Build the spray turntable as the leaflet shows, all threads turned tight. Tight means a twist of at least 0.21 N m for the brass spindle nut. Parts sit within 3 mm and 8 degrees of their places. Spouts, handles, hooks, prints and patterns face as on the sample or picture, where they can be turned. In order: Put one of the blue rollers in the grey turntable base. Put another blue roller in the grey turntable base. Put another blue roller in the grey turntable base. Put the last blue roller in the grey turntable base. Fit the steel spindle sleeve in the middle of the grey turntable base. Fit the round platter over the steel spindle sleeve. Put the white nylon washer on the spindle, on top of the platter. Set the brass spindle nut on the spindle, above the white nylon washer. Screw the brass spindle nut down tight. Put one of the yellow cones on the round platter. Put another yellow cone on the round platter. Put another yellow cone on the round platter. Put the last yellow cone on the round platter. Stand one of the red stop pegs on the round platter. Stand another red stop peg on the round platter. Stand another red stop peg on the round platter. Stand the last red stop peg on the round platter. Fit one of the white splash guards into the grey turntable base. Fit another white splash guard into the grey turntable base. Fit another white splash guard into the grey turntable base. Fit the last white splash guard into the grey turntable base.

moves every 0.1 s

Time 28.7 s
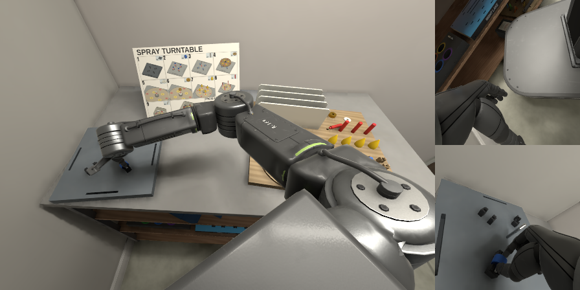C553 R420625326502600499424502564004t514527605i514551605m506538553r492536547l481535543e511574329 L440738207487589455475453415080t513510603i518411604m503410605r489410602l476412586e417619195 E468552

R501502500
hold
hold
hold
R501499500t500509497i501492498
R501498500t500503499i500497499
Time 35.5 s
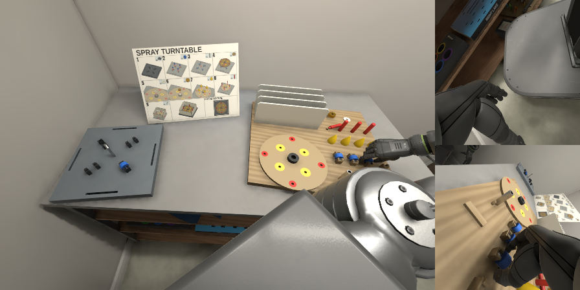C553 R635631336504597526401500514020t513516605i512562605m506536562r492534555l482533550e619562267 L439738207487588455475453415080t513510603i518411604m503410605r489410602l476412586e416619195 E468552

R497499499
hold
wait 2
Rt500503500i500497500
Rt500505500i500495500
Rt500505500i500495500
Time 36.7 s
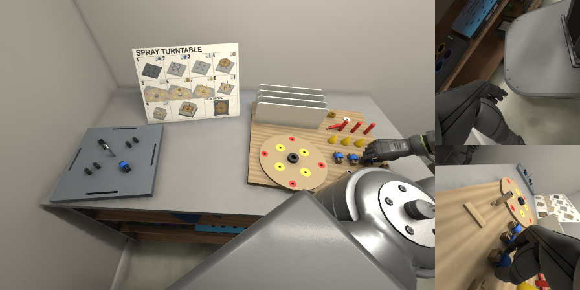C553 R635631335504597526401500514013t513521605i512556606m506536562r492534555l482533550e619562267 L439738207487588455475453415080t513510603i518411604m503410605r489410602l476412586e416619195 E468552

Rt501513496i502488496
R499493499t501512497m500500497r500500498l500500498
R498486500t501513497i501488497m500500497r500500498l500500498
R490480503r500500498
R480477508500501500500m500500497r500500498l501500498
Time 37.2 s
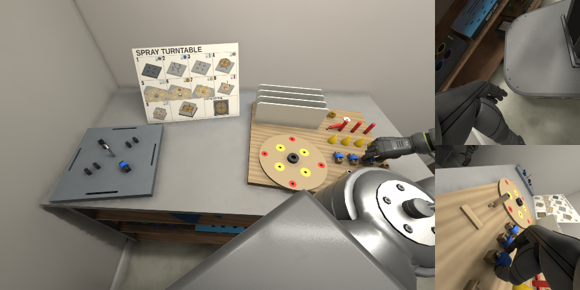C553 R634628335504597526401500514011t513522604i512556605m506537558r492534552l482533547e619560265 L439738207487588455475453415080t513510603i518411604m503410605r489410602l476412586e416619195 E468552

R464478514500502500500
R449481520500503500500t501512497m500500497r500500498l500500498
R439484523500504500500e501484496
R433488524500504500500i502487496m500501498r500500498l500500498e499483502
R431491524500505500500
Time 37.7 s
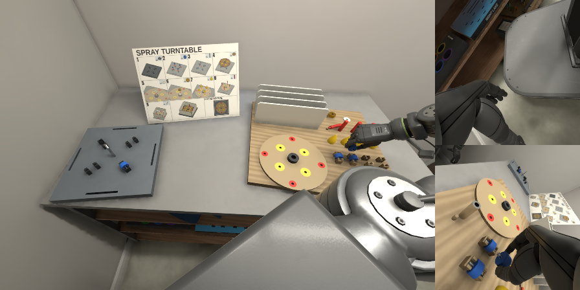C553 R615620343506597525402501518011t513522604i512556605m506537554r492534549l482533544e620554263 L439738207487588455475453415080t513510603i518411604m503410605r489410602l476412586e416619195 E468552

R430493523501505501500
R429494522501505501500r499501499l500501499
R429495521501505501500
R428496520500504501500
R428497519500504501500
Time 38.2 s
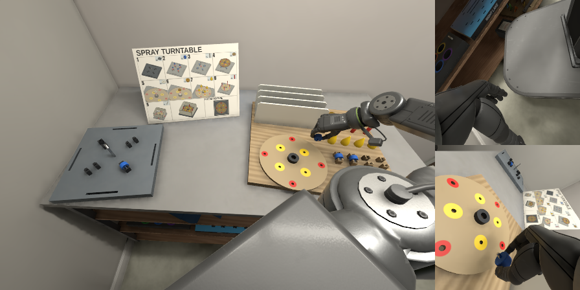C553 R590618351508597525403501525012t513522604i512556605m506538553r491534548l482534543e619548271 L439738207487588455475453415080t513510603i518411604m503410605r489410602l476412586e416619195 E468552

R428497518501505501500m500500499r500501499l500501500
R427498517501505501500
R427498516501505501500
R426499515501505501500
R426499513501505501500
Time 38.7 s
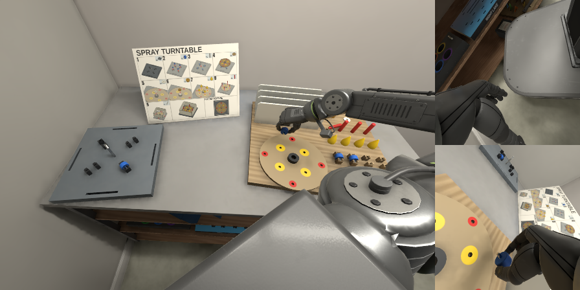C553 R558618359510597524405502532012t513522604i512556605m506538552r491535547l482535543e615544288 L439738207487588455475453415080t513510603i518411604m503410605r489410602l476412586e416619195 E468552

R426500512501505501500
R427499511501505501500
R427499510501505501500
R428499508501506501500
R427500507501506501500
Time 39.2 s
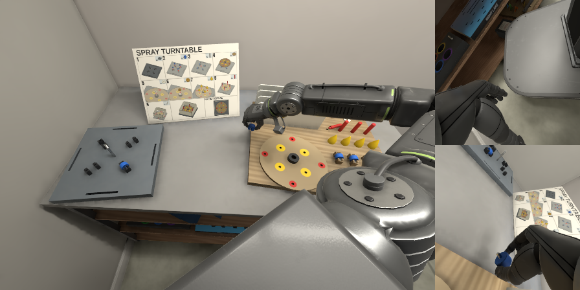C553 R531618363511597523407501537012t513522604i512556605m506538552r491535547l482535543e606553307 L439738207487588455475453415080t513510603i518411604m503410605r489410602l476412586e416619195 E468552

R427500506501506501500
R427500504501506501500
R427499503501506501500
R427500501500506500500e443524540
R427500499500505500500
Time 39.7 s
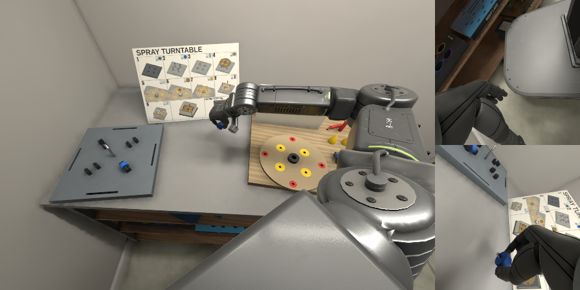C553 R499619365512597522411501546012t513522604i512556605m506538552r491535547l482535543e586565325 L440738207487588455475453415080t513510603i518411604m503410605r489410602l476412586e416619195 E468552

R427500498501505500500
R428500496501505500500
R428501495501505501500
R428501493501505501500
R428501492501505500500e425510511
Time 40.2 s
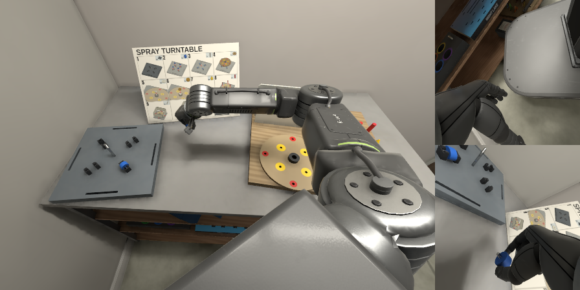C553 R473619364514597521414501551012t513522604i512556605m506538552r491535547l482535543e559572335 L440738207487588455475453415080t513510603i518411604m503410605r489410602l476412586e416618195 E468552

R428501490500506500500
R428502489500506500500
R428502488501505501500
R429503486501505501500
R430504485501505500500
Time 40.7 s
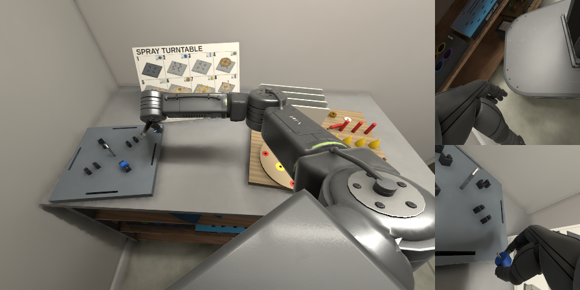C553 R443619359516597520419501558012t513522604i512556605m506538552r491535547l482535543e528575335 L440738207487588455475453415080t513510603i518411604m503410605r489410602l476412586e416618194 E468552

R432505484501505500500e426497476
R442506485500504500500
R454506487501503501500
R472505491
R486503496501501501500
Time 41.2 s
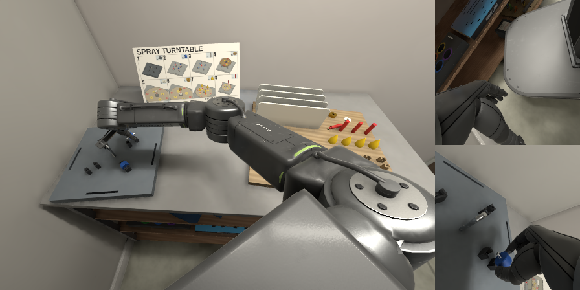C553 R419622353517597520422501563012t513522604i512556605m506538552r491535547l482535543e504575325 L440738207487589455475454415080t513510603i518411604m503410605r489410602l476412586e417618195 E468552

hold
hold
hold
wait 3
R503499500
R504499500
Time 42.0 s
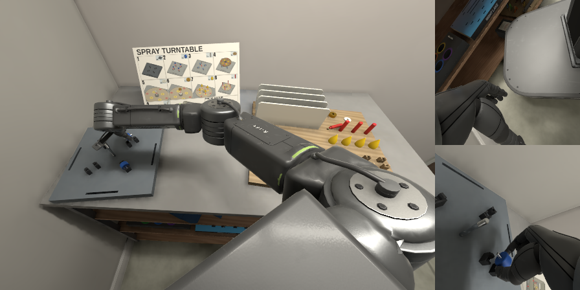C553 R416623353517597520423500564012t513522604i512556605m506538552r491535547l482535543e503575324 L440738207487589455475454415080t513510603i518411604m503410605r489410602l476412586e416618195 E468552

hold
hold
hold
R502504500
R502508499499501500500
